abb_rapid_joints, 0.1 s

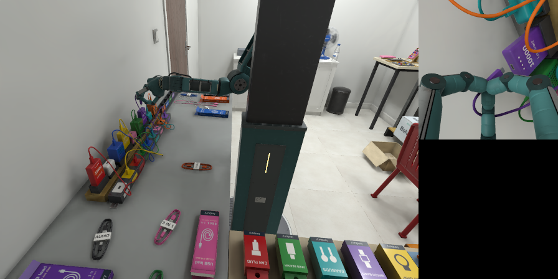R joints -103 19 78 -71 -52 -63, 58 603 185, 5 80 -59, -86 -27 -43, 0, tips 0 -10 137, 5 3 135, -9 5 137. Torso joints 822. Base. Camera -902 167 580, 85 8 -53, 11 -99 1
MoveAbsJ [-103.1,19.0,78.0,-71.4,-52.5,-63.5], vmax, fine, tool0;
g_MoveTo 0.4;
Set_thumb [0.0,-9.5,137.0];
Set_index [5.2,3.0,135.2];
Set_middle [-8.7,5.0,137.4];
Set_torso [821.5];
Set_base [0.0,0.0,0.0];

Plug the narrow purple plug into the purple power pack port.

MoveAbsJ [-103.0,18.8,77.8,-71.0,-51.8,-63.1], vmax, fine, tool0;
g_MoveTo 0.0;
Set_thumb [0.0,-0.5,130.0];
Set_index [-3.8,-2.0,128.0];
Set_middle [3.3,-2.0,127.3];
